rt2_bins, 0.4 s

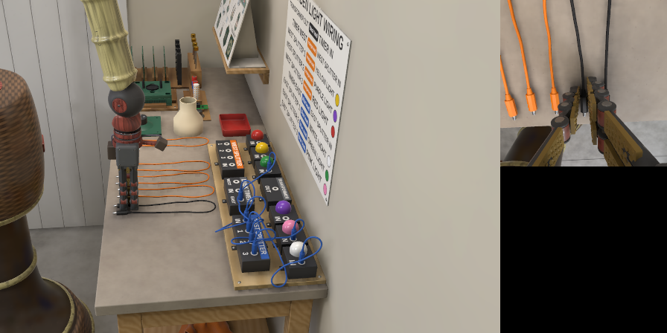R 388 -313 20, -4 -1 -100, -20 -98 1, 11. Base. Camera 234 -1509 831, 32 80 -51, 94 -34 5

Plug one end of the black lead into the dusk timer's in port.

0 130 127 139 131 120 128 240 128 128 128
